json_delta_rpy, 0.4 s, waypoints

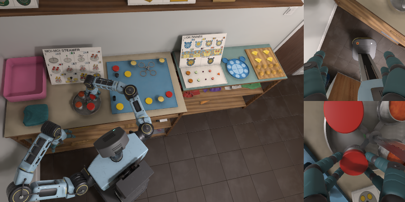R 594 -181 80, 0 -1 -100, 83 56 0, 41, tips 19 -29 130, 19 28 130, -19 28 130, -19 -30 131. L 328 179 348, 0 0 -100, 0 -100 0, 112, tips 19 66 131, 19 -66 131, -19 -66 131, -19 66 131. Base. Camera -140 132 1607, 24 -38 -89, -65 -74 14

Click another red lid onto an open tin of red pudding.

{"right": {"position": {"x": 0.2, "y": 0.1, "z": -0.3}, "rotation": {"roll": 0.4, "pitch": 0.2, "yaw": -0.1}, "grip": 0.45, "thumb": {"thumb_x": 0.3, "thumb_y": -6.3, "thumb_z": 0.1}, "index": {"index_x": 0.0, "index_y": 6.8, "index_z": 0.2}, "middle": {"middle_x": 0.0, "middle_y": 7.1, "middle_z": 0.2}, "ring": {"ring_x": 0.0, "ring_y": -6.0, "ring_z": 0.1}}, "left": {"position": {"x": 0.4, "y": 0.4, "z": -0.4}}, "base": {"forward": 0.0, "left": 0.1, "turn_left": 0.0}}
